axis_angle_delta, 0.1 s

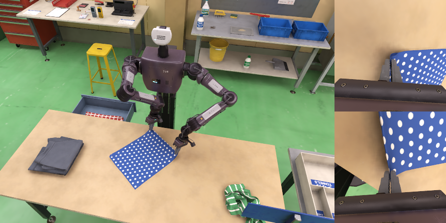R 264 -56 843, 20 -16 -97, 75 -61 26, 3. L 449 176 844, 32 -26 -91, 71 -57 41, 3. Base. Camera 1370 258 2217, -69 -12 -72, -18 98 1

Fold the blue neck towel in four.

right position: -0.2 0.2 -0.3; gripper: 0.4
left position: -0.3 0.3 -0.4; gripper: 0.2
base: 0.0 0.0 0.0
